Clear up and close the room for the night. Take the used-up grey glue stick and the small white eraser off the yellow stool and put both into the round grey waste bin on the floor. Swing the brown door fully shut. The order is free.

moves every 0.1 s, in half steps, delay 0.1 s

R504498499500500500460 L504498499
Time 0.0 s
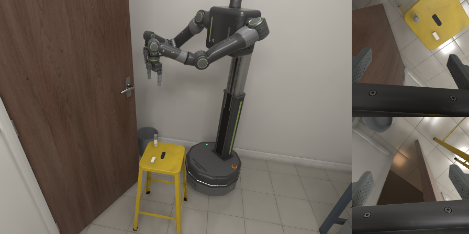C532 R459638655500600500556500417110e504610706 L475630561500600500557500418110e546595568

R498494493498500508460 L508504482
R487488481496498518460 L512512456501498503500
R479482472496498526500 L520520431501494503500
R474474462495498534500 L529524415501494503500
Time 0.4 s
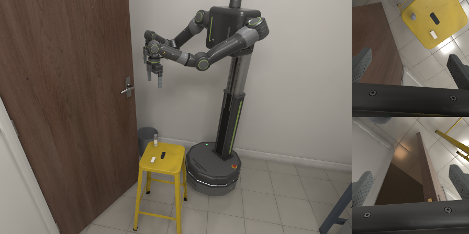C532 R457636653492600498557503418107e505611706 L476632554500600500558501418110e546596566

R473468460494498538460 L539528410499494504500
R473464458494498538460 L549532413497492503500
R475458459496500539460 L555532419495492503500
R478452457498500539460 L560530423492492504500
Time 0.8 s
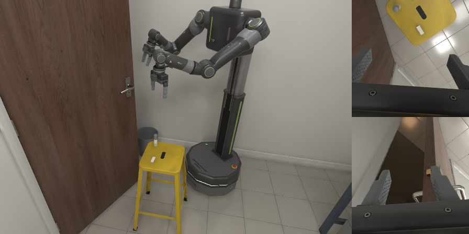C532 R450629644464593494555516418050e506615700 L484639535497600499562501422110e553603556

R480446456501500538460 L566530424491492503500
R483438453501502538472 L572528426489492503500
R488428450501504538500 L575526427489492501500
R493418450502504539500 L579524431489492501500
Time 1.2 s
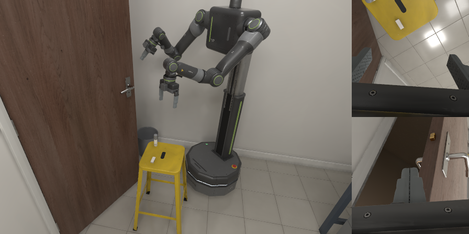C532 R445617634439579494548531418000e508622685 L499645518495600492567497425110e564614549

R497408449505504537500 L582522434489492501500
R506402447506506533500 L584520439489492501500
R512398449507510530500 L588516442489492501500
R516398450509510526500 L590514442488492498500
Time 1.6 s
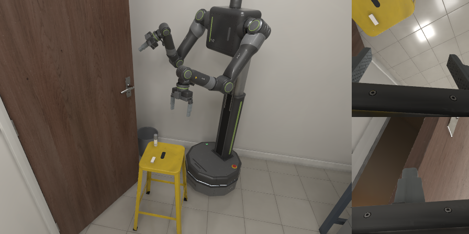C532 R445597622421561499535544417000e511625659 L516650504495599484571492430110e579622544

R518398451509510524500 L591512445488492498500
R515398452510510522500 L592510447488492498500
R505400451510510520500 L593508450489492496500
R492402447513512519500 L593506452489492496500
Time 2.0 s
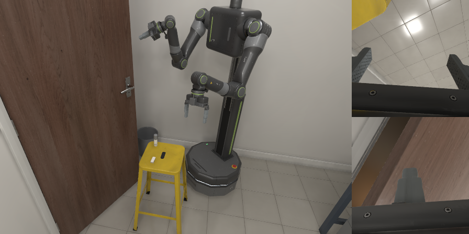C532 R448575611412547509521555419000e516618628 L536653491497597475575485435110e595628538

R475410448515510519500 L593506452487492496500
R457420451514508521500 L592506454487492496500
R450438459513508519500 L591504458487492496500
R455456471510506514500 L588500461489494496500
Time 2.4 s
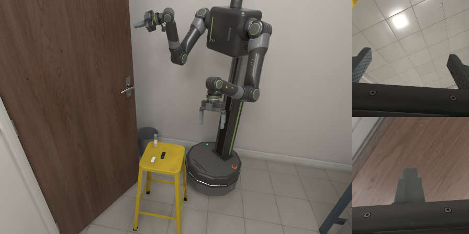C532 R441556598407532520506565424000e513605613 L557655480502594466578477442110e614629532

R469474486505502510500 L578500466489494496500
R488490498 L562500476490496497500
R499498504499500502500 L540498487494498498500
L516496497
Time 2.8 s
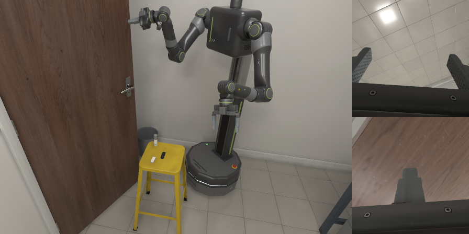C532 R436551595406526523501568427000e509600612 L572655473505591459579471447110e631627528

L502498501
hold
hold
hold
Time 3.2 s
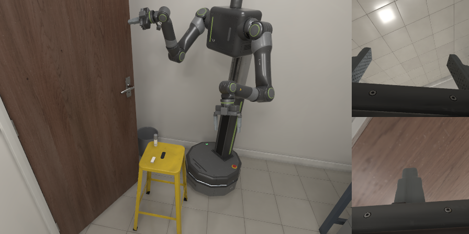C532 R436551595406525523501568427000e509601612 L573655473505591459580471447110e633627528

hold
R504496508 L505496506
hold
R502498507
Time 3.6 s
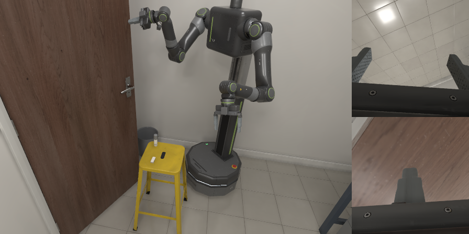C532 R436551595406525523501568427000e509601612 L573655473505591459580471447110e633627528

hold
hold
R479500519
R458502533
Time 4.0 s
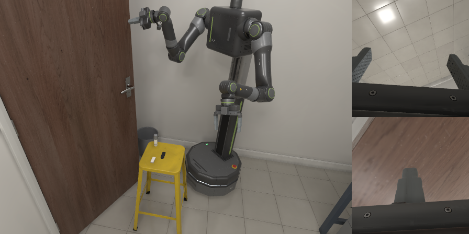C532 R436551595406525523501568427000e509601612 L573655473505591459580471447110e633627528

R452504537501500498500
R458502535
R466498529
R469498526498498499500
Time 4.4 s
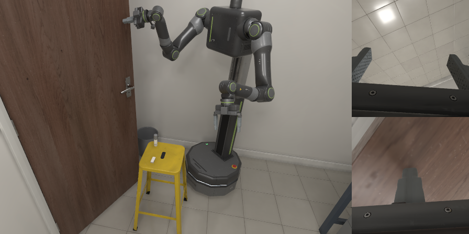C532 R425552603406526523501569427000e500600620 L573655473505591459580471447110e633627528

R466498529500496500500 L504498501
R456498534500496500500
R447500540499496502500
R440500544499494502500
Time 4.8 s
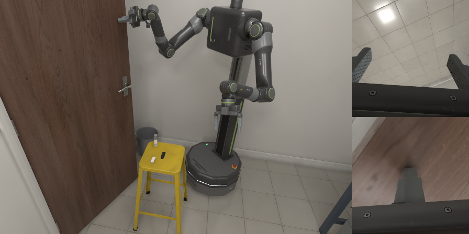C532 R417552608406527520503568427000e492598629 L574655473505591459580471447110e633627528

R433500546500492500500
R426500548500492500500
R422500549500494500500
R418500546500494500500
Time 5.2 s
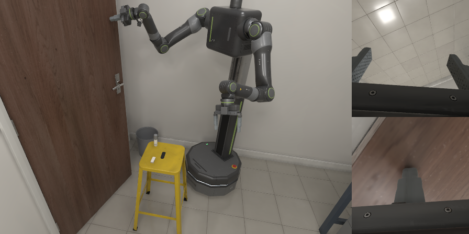C532 R401552617405526515507568427000e483595644 L573655473505591459580471447110e633627528

R417498543500492500500
R416500540500492500500
R417500537500492500500 L501498503
R418498533500492500500
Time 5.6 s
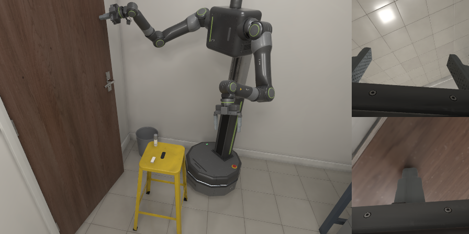C532 R383552626404527510512568428000e476587657 L573655473505591459580471447110e633627528

R426498527500492500500
R438498522499494502500
R451500516499494502500
R458498512
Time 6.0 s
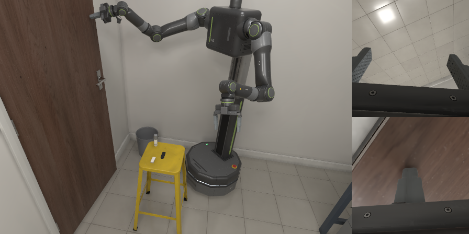C532 R367552632404526505515568428000e472579661 L573655473506591458580471447110e633627528

R466498508502496501500
R473498506
R477498505500498500500
R477498505500496500500
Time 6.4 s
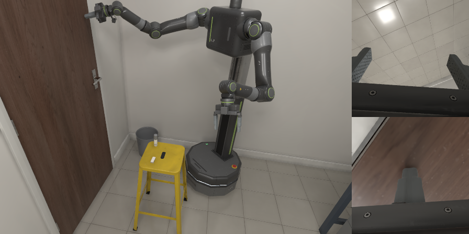C532 R358552633404526503517568429000e471573660 L573655473506591458580471447110e633627528

R475498507
R470498509
R466498508
R466498508499500502500
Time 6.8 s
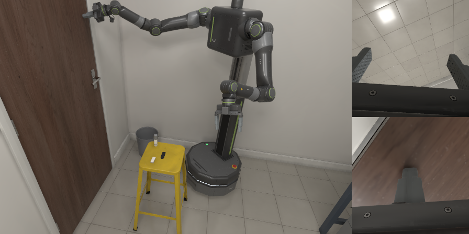C532 R355552634404527501518568429000e470568659 L574655473505591459580471447110e633627528

R479498506 L497498503
R494508506501500498510
R496506505501500498505 L503498503
hold
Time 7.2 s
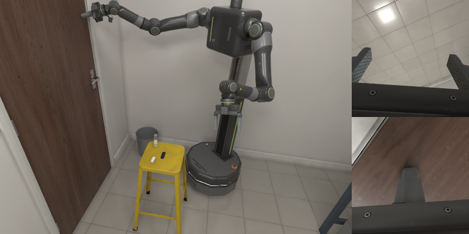C532 R354552634403526501518568429000e469567658 L573655473505591459580471447110e633627528

hold
hold
R494500511
L499496504
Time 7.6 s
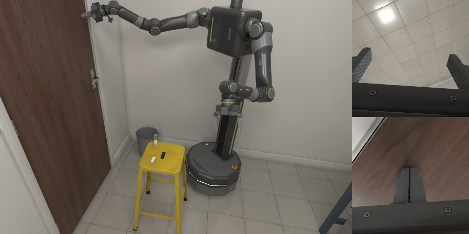C532 R354552634404526501518569429000e469567658 L573655473505591459580471447110e633627528

R511502506
R537498501
R566492496498500499540
R588488494497500501540
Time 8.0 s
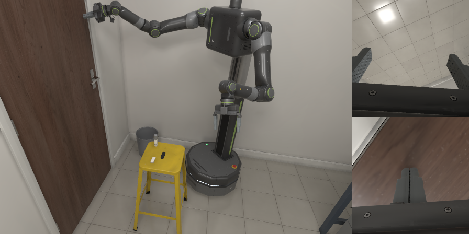C532 R358552634404527501518568429000e470570660 L572655473506591458579471447110e633627528

R597498485499496497540
R595520465501488492540
R587540450500480485540 L502500501
R581552442500476479540
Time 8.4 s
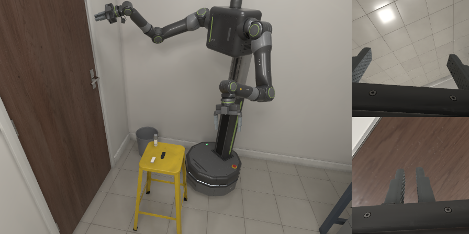C532 R378554629405530495525567430022e474583667 L573655473506591458580471447110e633626528

R578558439501474477540
R576560438501474477539
R578560439501472477500
R580560439501472477500
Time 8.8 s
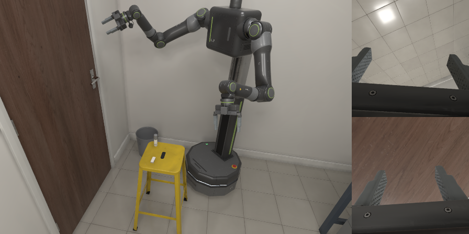C532 R394567615414545478548562438077e478591667 L573655473506591458580471447110e633627528

R582560440501472477500
R582560440499470477500
R581560444499470477500
R581560444501470477500
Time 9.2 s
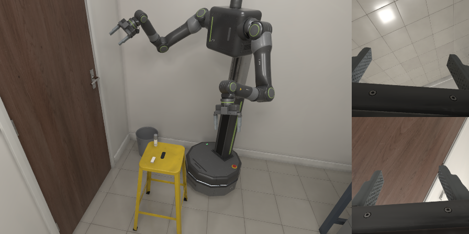C532 R412580602429559461570552451080e482599665 L573655473506591459580471447110e633627528

R582558446501472477500
R583556449499472477500
R585556449499470477500
R585554451499470477500
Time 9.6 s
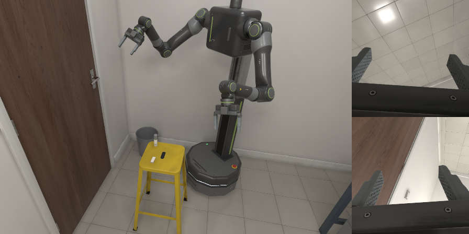C532 R430594590450569448587538468080e488606660 L573655473506591459580471447110e633627528

R587554452501472477500
R586554454501472477500
R587554456499470477500
R587552458498472479500
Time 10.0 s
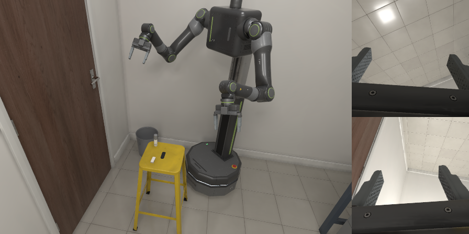C532 R448606579475576440597522489080e496613653 L573655473506591459580471447110e633627528

R586550460498472479500
R585546462498472479500
R575540467498476480500
R560532477499482485500
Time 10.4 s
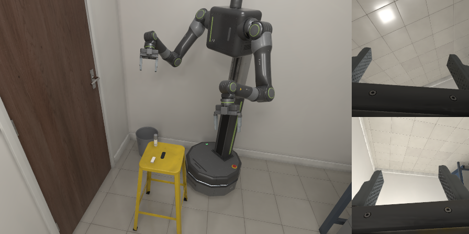C532 R467617570501577436599506509080e506619647 L573655473506591459580471447110e633627528

R540520485499488489500
R520510496500494494500
hold
hold
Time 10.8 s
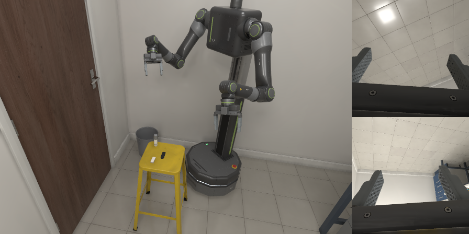C532 R474621566511576436599500517080e511622643 L573655473505591459580471447110e633627528

hold
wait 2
R499498502
hold
hold
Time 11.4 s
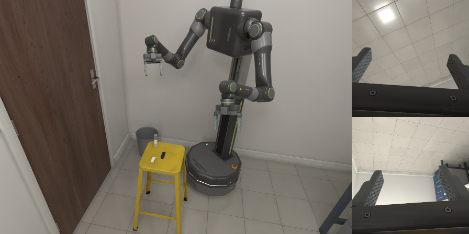C532 R474621566511576436599500517080e511622643 L573655473505591459580471447110e633627528

R499498504
hold
hold
R501502503 L501500503
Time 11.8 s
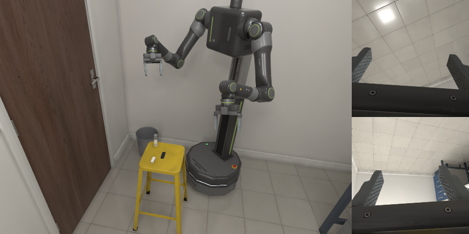C532 R474621566511576436599500517080e510622643 L573655473505591459580471447110e633627528

R501508503e499506497 L501506503e494508498
R501514503e499516497 L501514503e494518498
R501520503e497522497 L501520503e494524498
R501526503e497526497 L499524502e494528498
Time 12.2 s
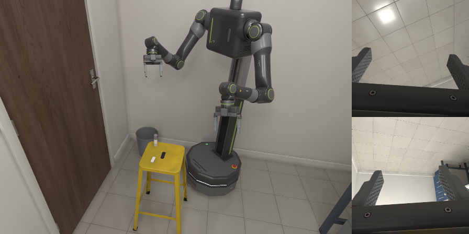C532 R474624566511576436599500517080e510623643 L573658473506591459580471447110e633628528

R501532503e499532497 L501530503e494534498
R501538504e498538499 L501538503e494540500
R501542504e498540499 L501542503e494542500
R501548504e502542501 L501548503e494544505
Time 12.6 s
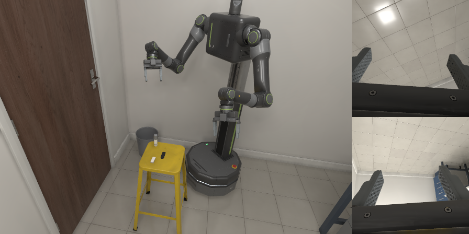C532 R474632566511576436599500517080e511631643 L573666473506591459580471447110e633636528

R501548503e503542499 L501548503e494544505
R501544503e501540498 L501544504e493542502
R501540503e499538497 L501538504e494540500
R501538503e497536497 L499536502e494540498
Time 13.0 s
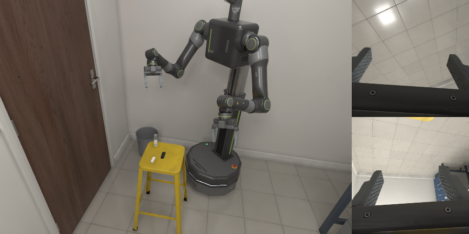C532 R474642566511576436599500517080e511641643 L573676473506591459580471447110e633645529

R501538503e497538497 L499536502e494540498
R501534503e495536496 L501534503e495540496
R501536503e497538497 L501536503e494540498
R499540504e498538499 L501540503e494540500
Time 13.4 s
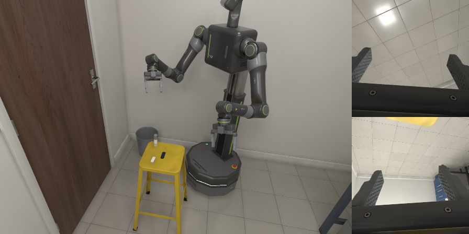C532 R474651566511576436599500517080e511649643 L573685473506591459580471447110e633654528

R499540504e498538499 L501538503e494540500
R501536503e497538497 L501536503e494540498
R501538503e499540497 L499538502e494542498
R501538503e499540497 L499538502e494542498
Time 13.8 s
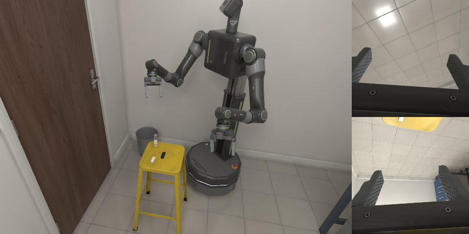C532 R474660566511576436599500517080e511658643 L573694473506591459580471447110e633663528

R501538503e497538497 L501538503e494540498
R501540503e499538497 L501540503e496540501
R501538503e498538499 L501536503e496540499
R501540503e498538499 L501538503e494540498
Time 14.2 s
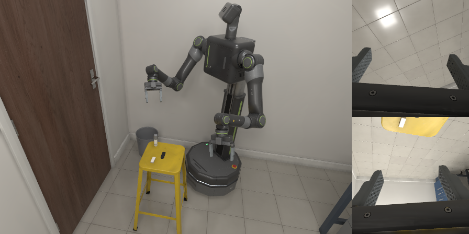C532 R474669566511576436599500517080e511667643 L573703473506591459580471447110e633672529

R499538502e498538499 L499538502e494540498
R501538503e498538499 L501538503e494540498
R501536503e496538499 L501536503e496540499
R501540503e498540499 L501538503e496540499
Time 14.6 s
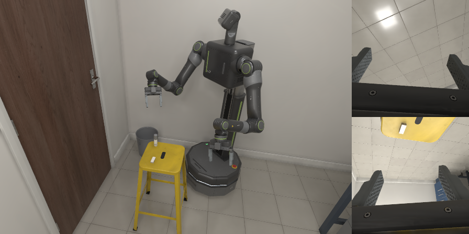C532 R474678566511576436599500517080e511676643 L573712473506591459580471447110e633681528

R501540503e498540499 L501538503e494542498
R501542504e498540499 L499540502e494542500
R499538502e496538499 L499538502e494540498
R499538502e499538497 L501538503e496540499
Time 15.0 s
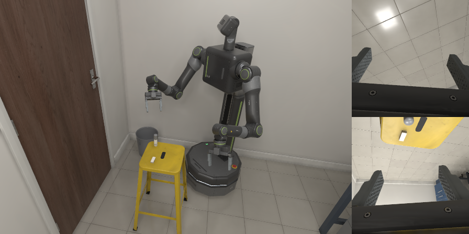C532 R474687566511576436599500517080e511685643 L573721473506591459580471447110e633690528

R501536503e499538497 L501536503e496540499
R501538503e498538499 L502538501e496540499
R501538503e498538499 L500538500e496540499
R501538503e498538499 L501538503e496540499
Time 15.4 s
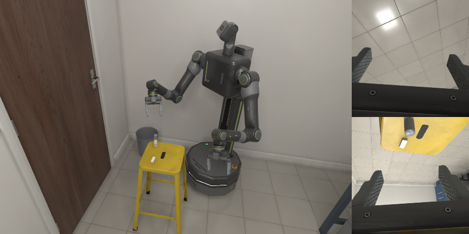C532 R474696566511576436599500517080e511694643 L573730473506591459580471447110e633699528

R501538503e498538499 L501536503e496540499
R501538503e498538499 L501538503e496540499
R501538503e498538499 L499538502e494540500
R499538502e498538499 L499536502e494540500
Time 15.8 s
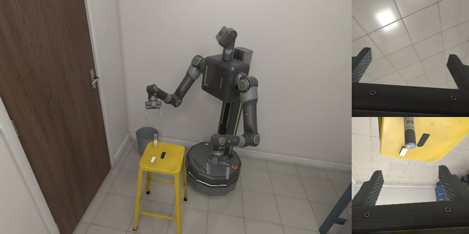C532 R474705566511576436599500517080e511703643 L573739473506591459580471447110e633708528

R499538502e498538499 L499536502e496540499
R501538503e498538499 L501538503e496540499
R501538503e499538497 L501538503e496540499
R501536503e497538497 L501534503e496540499
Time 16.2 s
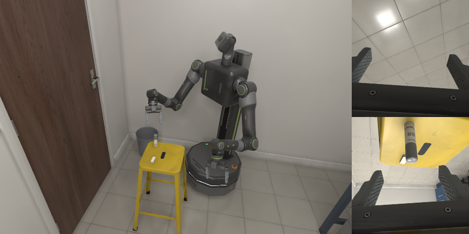C532 R474713566511576436599500517080e511712643 L573747473506591459580471447110e633717528

R499530502e495536496 L502530501e495538494
R499524502e492530498 L500522500e495532494
R501518503e496520499 L499516502e495522496
R501510503e498512499 L501510503e496514499
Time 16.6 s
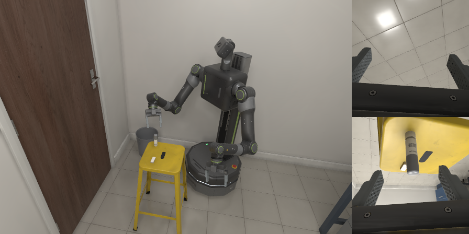C532 R474720566511576436599500517080e510720643 L573754473505591459580471447110e633725528

R501504503
hold
hold
hold
R505522483
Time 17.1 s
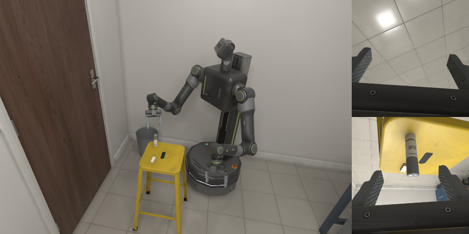C532 R474721566511576436599500517080e510721643 L573755473505591459580471447110e633726527

R512544462500498500479
R514552450
R512552449499500502500
R512546456
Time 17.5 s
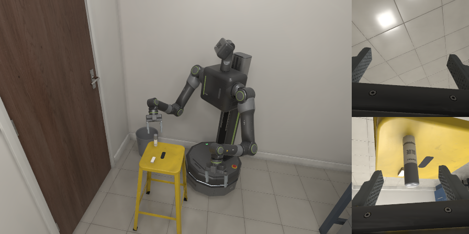C532 R475729559512576437598499518080e515723638 L573755473506591459580471447110e633727527

R510536463
R507526473
R504520480
hold
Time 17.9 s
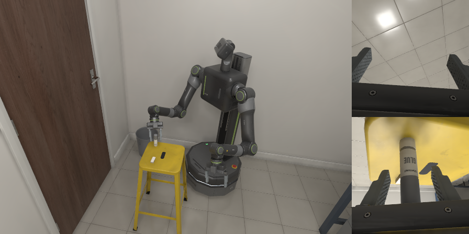C532 R477737550511576436598500518059e521723632 L573755473505591459580471447110e633727527

R501502498500500500500
hold
R501498503500500500461
hold
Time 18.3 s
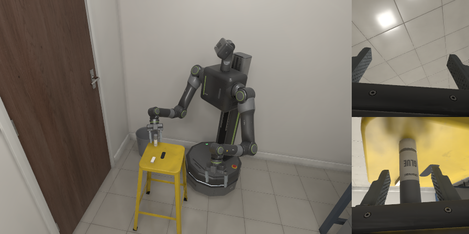C532 R478739549511577437598500518059e521722631 L573755473505591459580471447110e633727527

hold
hold
hold
hold
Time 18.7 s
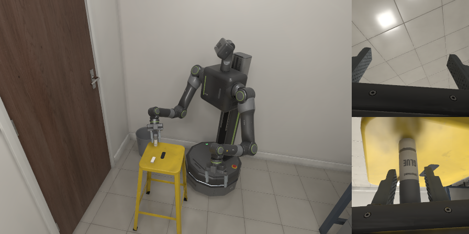C532 R478739549511577437598500518032e521723631 L573755473505591459580471447110e633727527

hold
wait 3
R498470506
R498438512500500500504
R497418516
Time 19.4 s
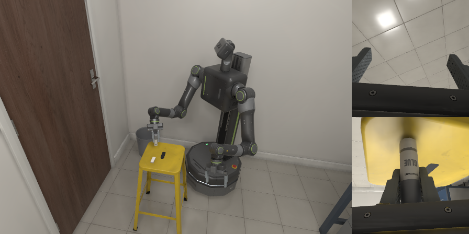C532 R478737549511577437598500517024e520722631 L573755473506591459580471447110e633727527

R495418522
R486438550505504497500
R475466580509506497500
R467496597511508497500 L499498502
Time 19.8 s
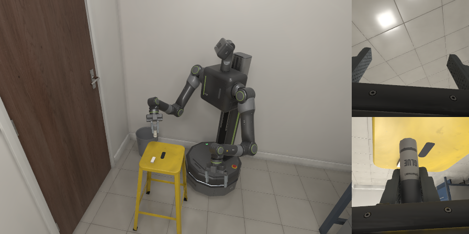C532 R476721555511578438599499516023e513719632 L573755473505591459580471447110e633727527

R466518600513508498500
R468530601514508496500
R469534599514508496500
R469536597513510498500
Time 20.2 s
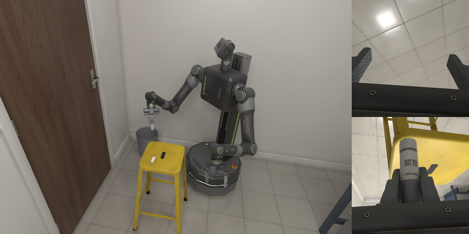C532 R469723577509583445599496510023e506720649 L573755473505591459580471447110e633727527

R471536598513510498500
R472536600513508498500
R472536600513508498500
R473538598515510499500
